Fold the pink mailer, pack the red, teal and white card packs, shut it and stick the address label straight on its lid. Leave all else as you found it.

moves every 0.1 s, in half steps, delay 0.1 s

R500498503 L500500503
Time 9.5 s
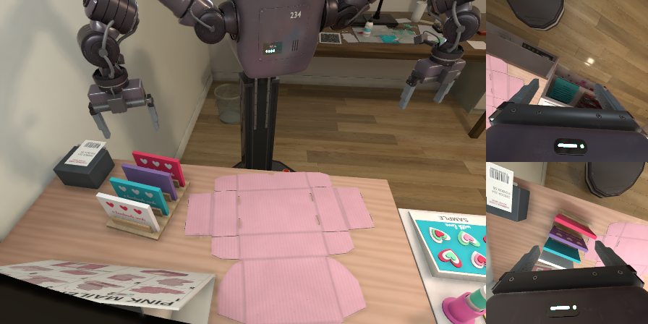C545 R431606382500600500597500525110e421520456 L630609416500600500597500525110e641522489

B500503495
B501512482
R502498503 B503523465
L508500504 B504532451
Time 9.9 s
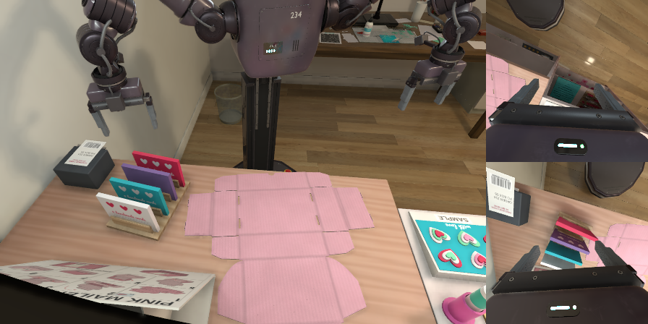C545 R428606388501600500598499519110e424520462 L629609411501600500598499519110e645522483

B505539441
B506543435
B506542435
B505538441
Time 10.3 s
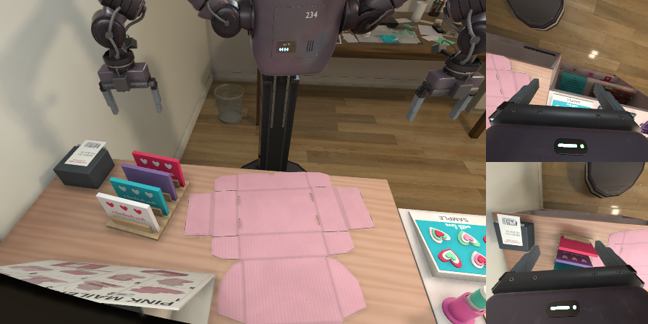C545 R428605410500600500600500500110e436520484 L630609394500600500600500500110e657522462

B504532450
B503523464
B502512481
hold
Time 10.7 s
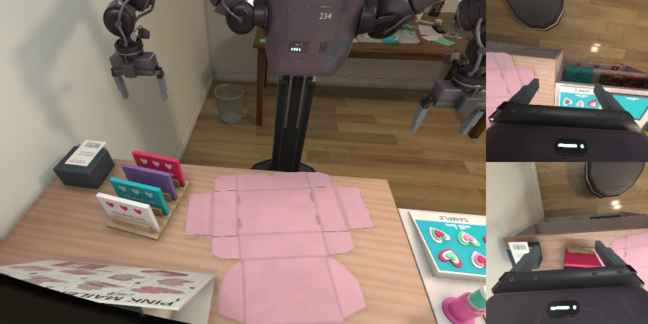C545 R429605423500600500599500489110e445520496 L627610383500600500599500489110e663522448

hold
hold
hold
hold
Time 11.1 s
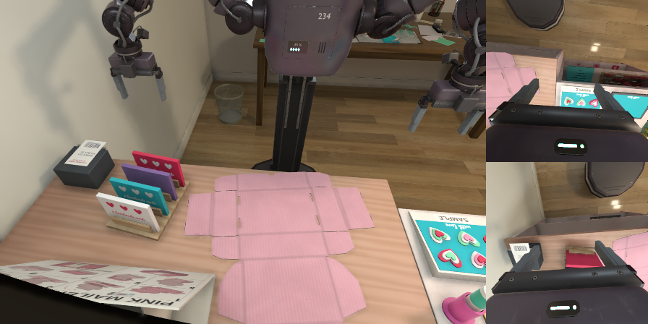C545 R427606423500600500599500489110e445520496 L626609384500600500599500489110e662522448

hold
hold
hold
hold
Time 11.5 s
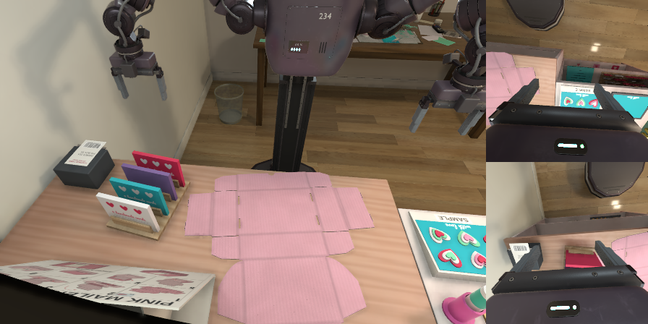C545 R428606423500600500599500489110e445520495 L626609384500600500599500489110e663522448

hold
R501490502e501490494 L501490502e498490497
R502474503e501476494 L501474502e498476497
R502458503e501464494 L502460503e498462497
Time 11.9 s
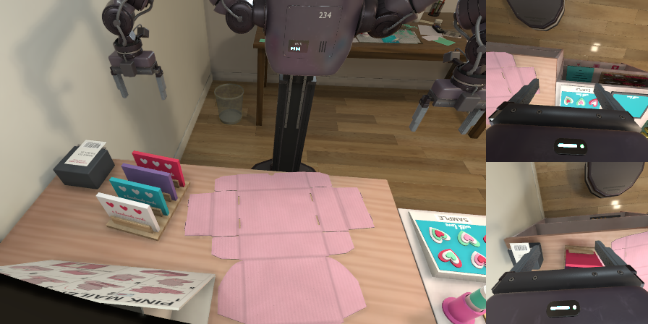C545 R428603423500600500599500489110e445517496 L626607384500600500599500489110e662519448

R502448503e502456496 L502450503e496456498
R501448502e503454495 L502450503e496454498
R501454502e501458494 L501454502e495456497
R501460502e499460493 L501460502e496460495
